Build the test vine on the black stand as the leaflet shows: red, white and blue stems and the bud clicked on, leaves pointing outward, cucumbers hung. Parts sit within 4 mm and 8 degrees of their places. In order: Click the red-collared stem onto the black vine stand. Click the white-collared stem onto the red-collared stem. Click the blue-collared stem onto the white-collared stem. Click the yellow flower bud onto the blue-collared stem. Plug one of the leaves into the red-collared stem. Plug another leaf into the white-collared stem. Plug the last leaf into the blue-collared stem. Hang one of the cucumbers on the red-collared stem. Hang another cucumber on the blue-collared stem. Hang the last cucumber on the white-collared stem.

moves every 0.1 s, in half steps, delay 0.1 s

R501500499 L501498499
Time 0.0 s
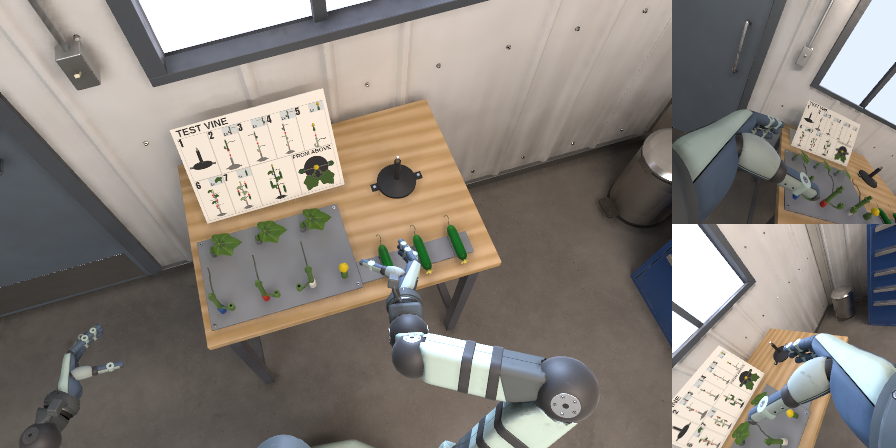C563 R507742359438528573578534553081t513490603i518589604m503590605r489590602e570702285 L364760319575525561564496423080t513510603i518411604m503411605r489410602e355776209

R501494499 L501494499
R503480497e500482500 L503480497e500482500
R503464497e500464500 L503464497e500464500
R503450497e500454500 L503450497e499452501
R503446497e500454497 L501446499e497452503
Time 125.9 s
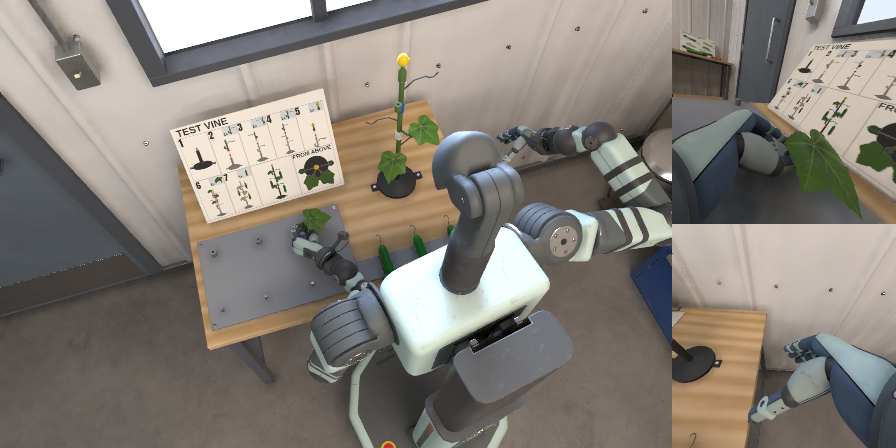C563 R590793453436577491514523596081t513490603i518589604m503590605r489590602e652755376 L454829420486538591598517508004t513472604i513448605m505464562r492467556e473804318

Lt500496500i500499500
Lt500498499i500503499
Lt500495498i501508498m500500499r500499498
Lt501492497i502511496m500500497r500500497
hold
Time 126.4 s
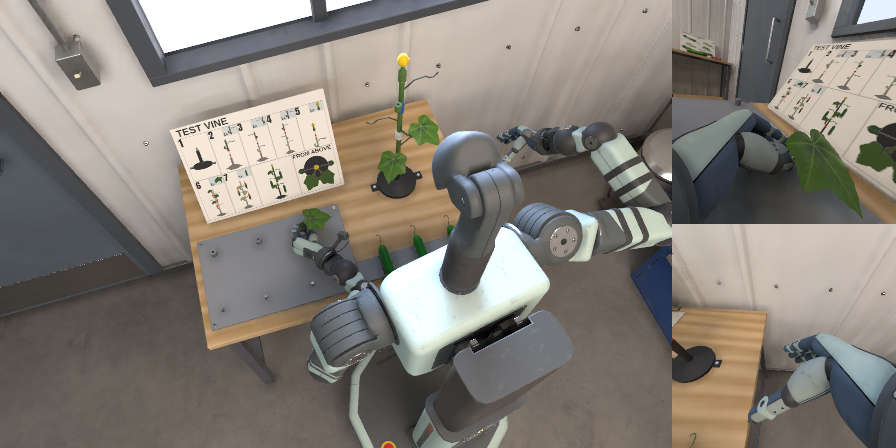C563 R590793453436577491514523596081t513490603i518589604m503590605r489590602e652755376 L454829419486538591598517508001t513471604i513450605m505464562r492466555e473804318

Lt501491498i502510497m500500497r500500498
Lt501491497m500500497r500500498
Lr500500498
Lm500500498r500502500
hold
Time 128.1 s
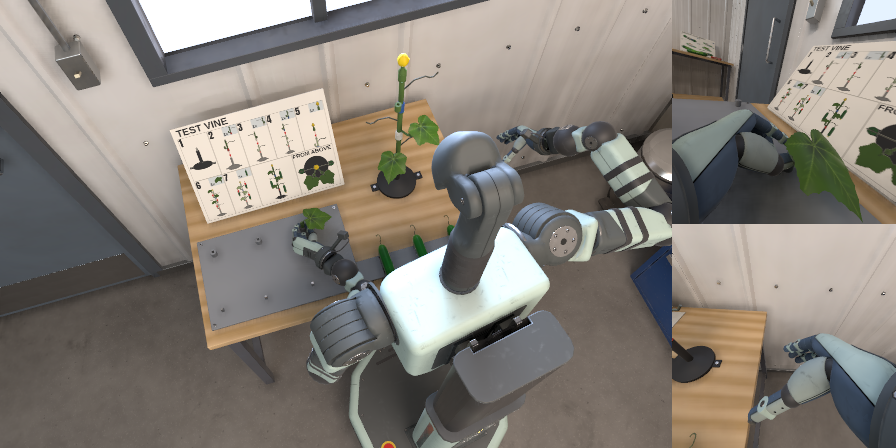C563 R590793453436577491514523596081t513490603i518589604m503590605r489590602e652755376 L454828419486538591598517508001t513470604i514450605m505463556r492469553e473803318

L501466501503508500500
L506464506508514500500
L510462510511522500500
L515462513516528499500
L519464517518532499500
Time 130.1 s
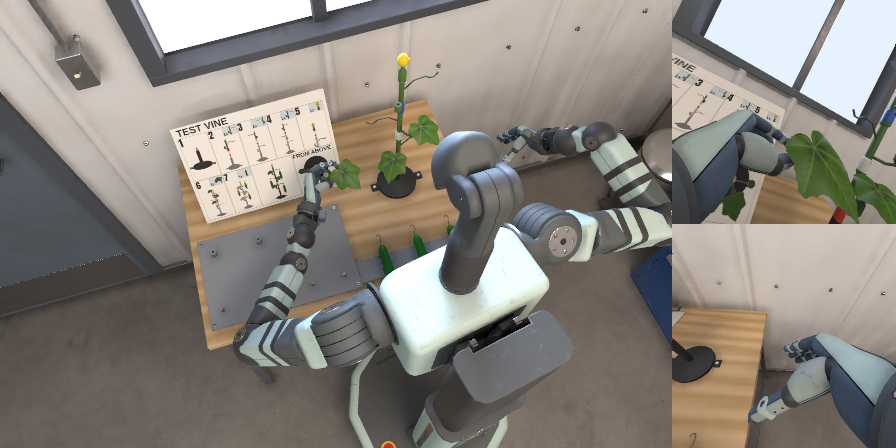C563 R590793453436577491514523596081t513490603i518589604m503590605r489590602e652755376 L481782439583506556552531420001t513470604i514451605m505463556r492469553e434780326

L535430516498538507500
L538428517497538508500e482458553
L539426515497538508500
L541426514494538508500
L541424514491536511500
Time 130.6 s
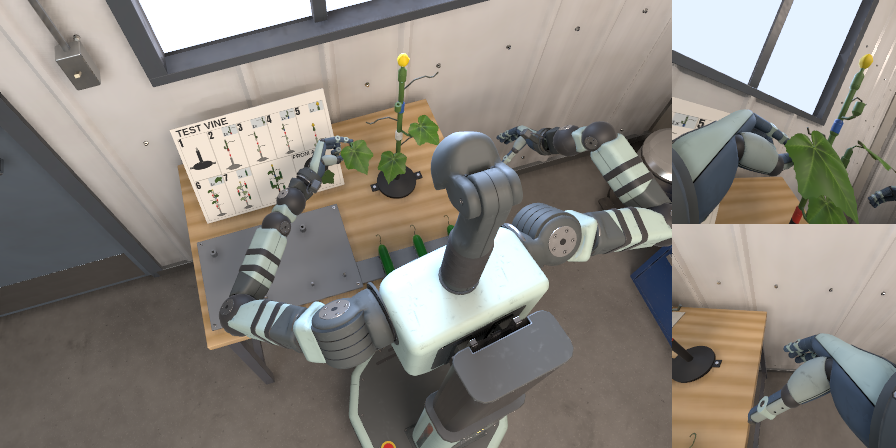C563 R590793453436577491514523596081t513490603i518589604m503590605r489590602e652755376 L492763443596513524519530407001t513470604i514451605m505463556r492469553e429768341

L542424512490534512500
L542424510488534514500
L544426508487534512500
L544424508486534514500
L544428508485532517500e534416573
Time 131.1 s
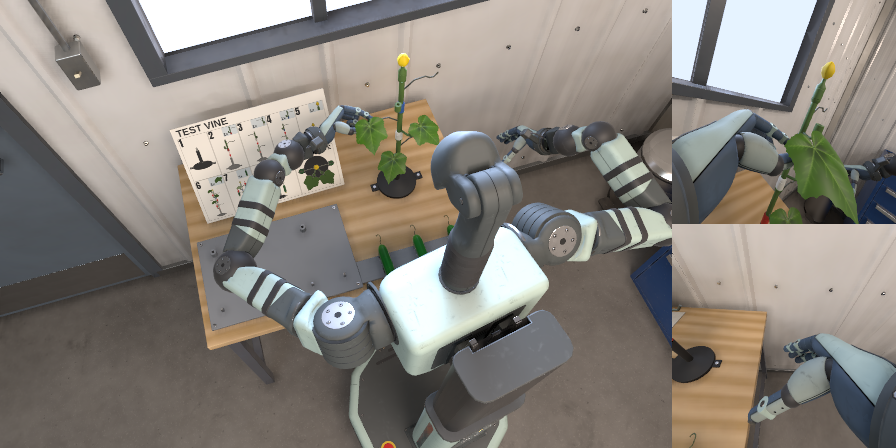C563 R590793453436577491514523596081t513490603i518589604m503590605r489590602e652755376 L504744446596525492487519403001t513470604i514451605m505463556r492469553e431749359

L544432508485530517500
L544440508485528517500
L539450509487526515500
L532462508490522512500
L522476506493514510500
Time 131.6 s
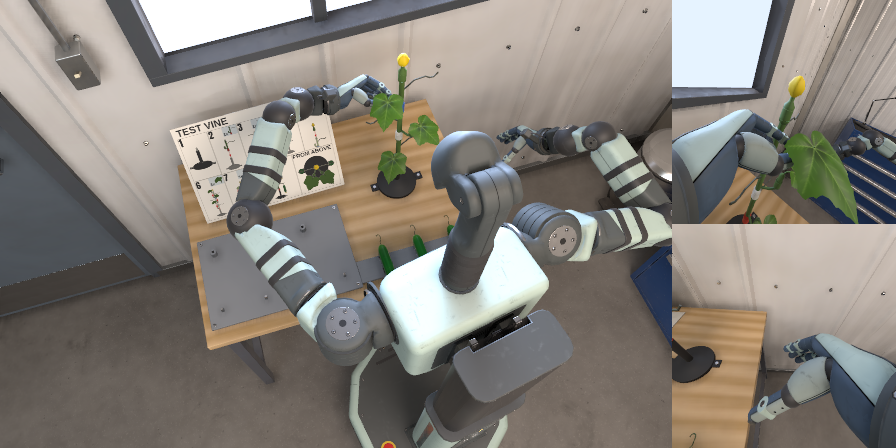C563 R590793453436577491514523596081t513490603i518589604m503590605r489590602e652756376 L514731448587535465461504408001t513470604i514451605m505463556r492469553e444726375

L513486502496508504500
hold
L499498496500500500500
hold
L500498497
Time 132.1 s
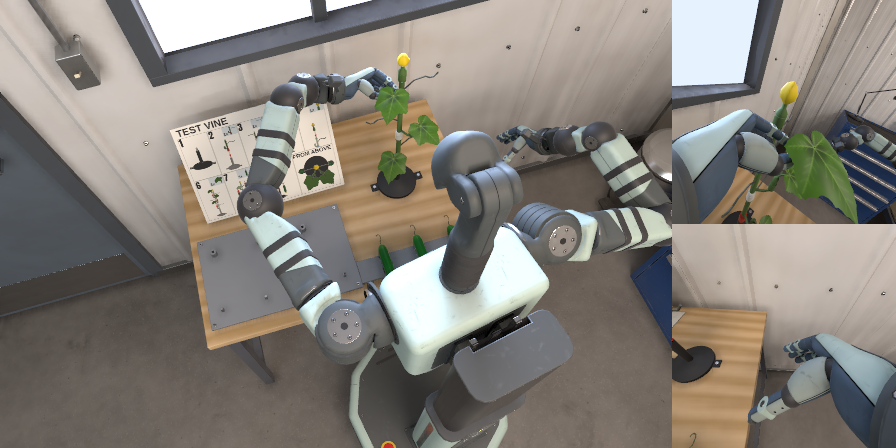C563 R590793453436577491514523596081t513490603i518589604m503590605r489590602e652756376 L515729449585536461458501409001t513470604i514451605m505463556r492469553e447723377

hold
hold
hold
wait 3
L499500496
hold
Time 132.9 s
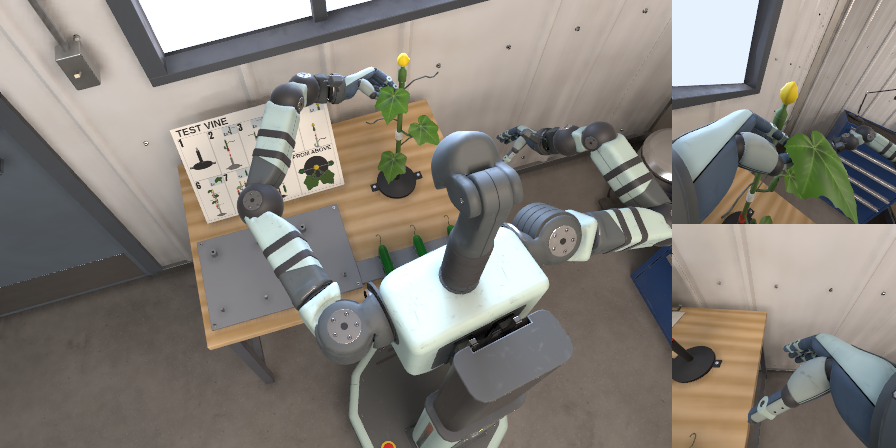C563 R590793453436577491514523596081t513490603i518589604m503590605r489590602e652756376 L516729449585536461458501409001t513470604i514451605m505463556r492469553e447723377

hold
L499498496
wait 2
L503498500501498501500
L504498504504498504500
L507500507504496504500
L507500507504496504500
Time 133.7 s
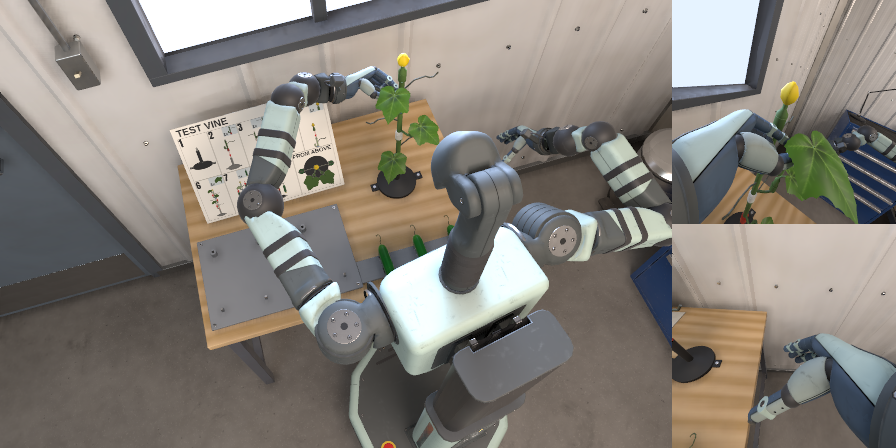C563 R590793453436577491514523596081t513490603i518589604m503590605r489590602e652756376 L516729450585538463459502409001t513470604i514451605m505463556r492469553e448722377

L504502502
L500504497
L499506496
L497506497
L497508497
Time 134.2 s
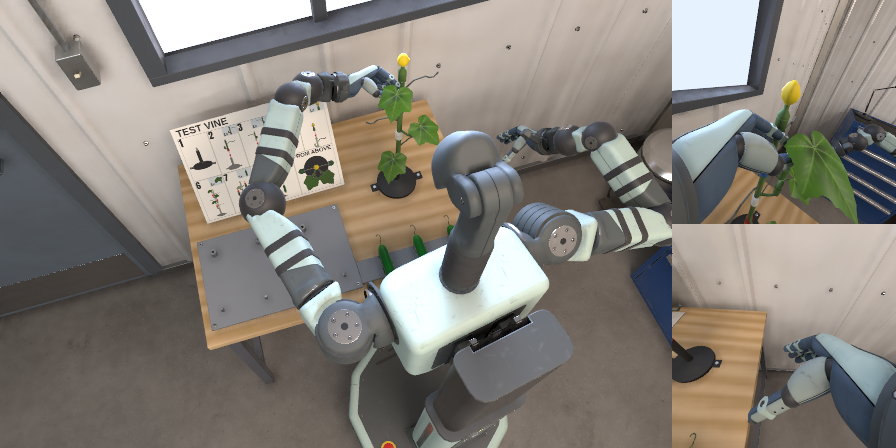C563 R590793453436577491514523596081t513490603i518589604m503590605r489590602e652756376 L517731451585540465461502408001t513470604i514451605m505463556r492469553e448722377

L500508497
L500504497
L499502496
hold
L499500496
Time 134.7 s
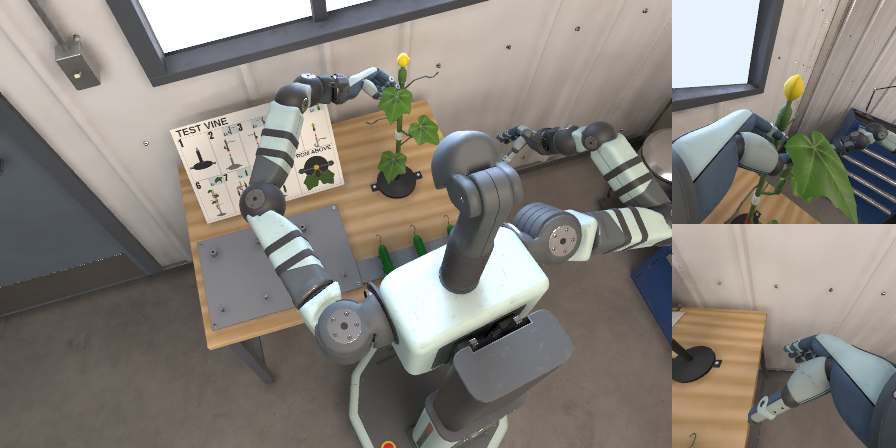C563 R590793453436577491514523596081t513490603i518589604m503590605r489590602e652756376 L517732451585540465461502408001t513470604i514451605m505463556r492469553e448723377

hold
hold
L500500497
L499504496
L499508496
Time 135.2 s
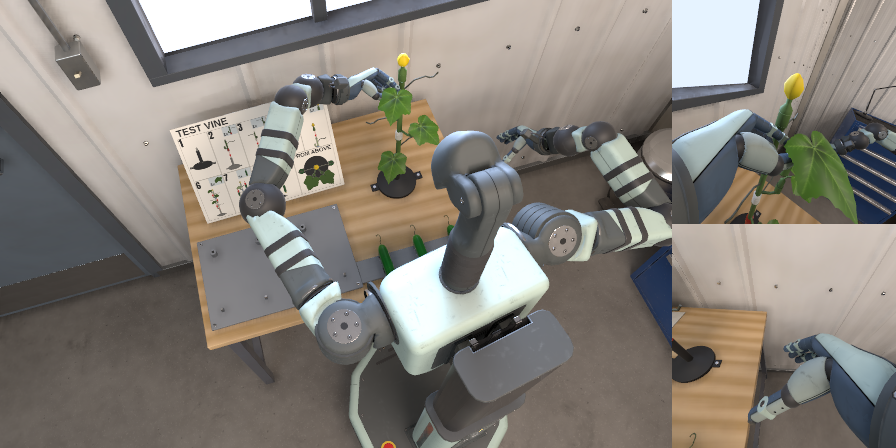C563 R590793453436577491514523596081t513490603i518589604m503590605r489590602e652756376 L517733451585540465461502408001t512470604i514451605m505463556r492469553e448723377

L499512496
L499514496
L499512496
L500508497
L500506497
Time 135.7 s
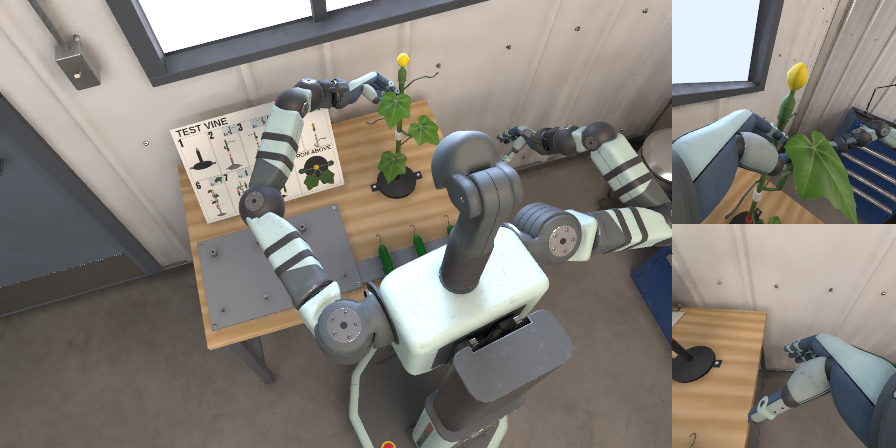C563 R590793453436577491514523596081t513490603i518589604m503590605r489590602e652756376 L517736451585540465461502408001t512470604i514451605m505463556r492469553e448725377

hold
hold
L499498496
hold
Lt501493498i501507498r500501501
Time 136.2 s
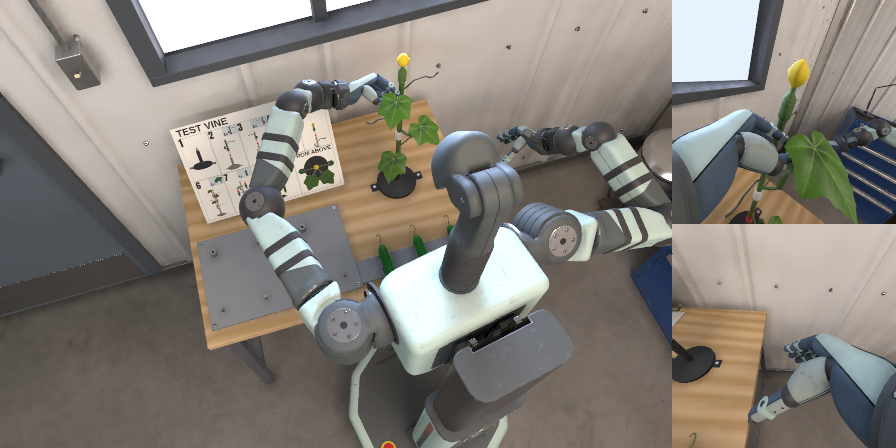C563 R590793453436577491514523596081t513490603i518589604m503590605r489590602e652756376 L517736451585540465461502408001t512470604i514450605m505463556r492470553e448726377

Lt500498499i500502499r500501500
Lt500501500i500499500r500499500
Lr500499499
Lt500501500i500499500
Li500499500
Lt500503500i499497500
Lt500505500i499495500m500500502r500499501
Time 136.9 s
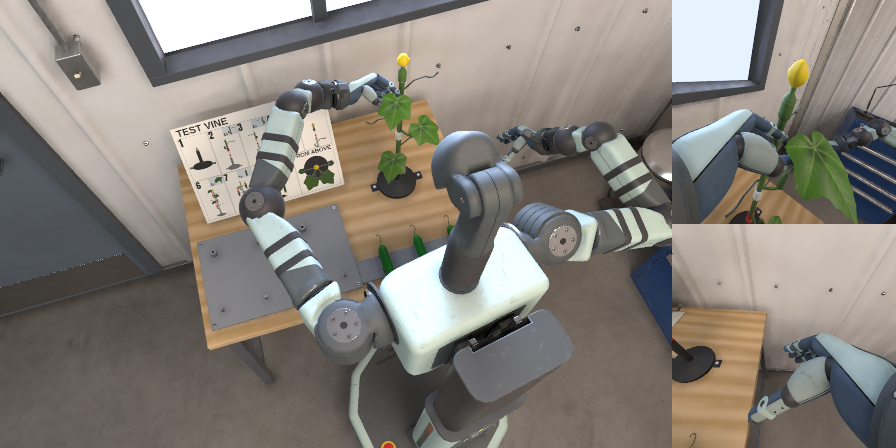C563 R590793453436577491514523596081t513490603i518589604m503590605r489590602e652756376 L517736451585540465461502408004t512473604i514448606m505463556r492469553e448726377

Lr500498502
hold
Lm500500502
L494496497r500499501
L490494498m500500502
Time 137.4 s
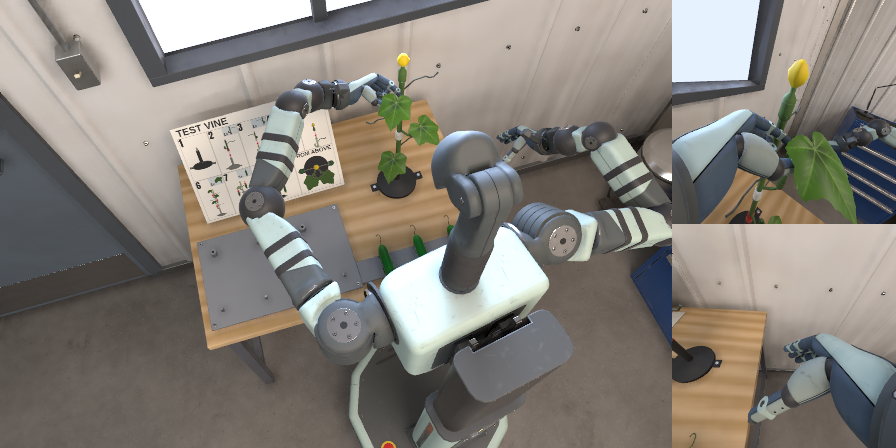C563 R590793453436577491514523596081t513490603i518589604m503590605r489590602e652756376 L517736451585540465461502408011t512477604i513444606m505464559r492467555e448725377

L482490504m500500502
L473488506
L464492506497496497500m500500502
L459500500493494493500
L454516492488490487500
